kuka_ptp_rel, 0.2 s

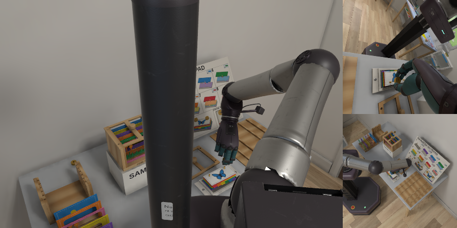R joints 25 71 44 78 -31 84 -162, 482 22 89, -1 14 -99, -100 -5 0, 16, tips 15 30 125, 24 60 126, 6 61 125, -10 42 60, -22 40 55. Torso joints 735. Base. Camera -286 121 811, 81 10 -57, 12 -99 -1

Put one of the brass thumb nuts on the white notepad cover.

PTP_REL {A1 -0.43, A2 1.28, A3 -0.57, A4 -0.77, A5 -0.47, A6 -0.65, A7 -0.24}
GRIP(0.4)
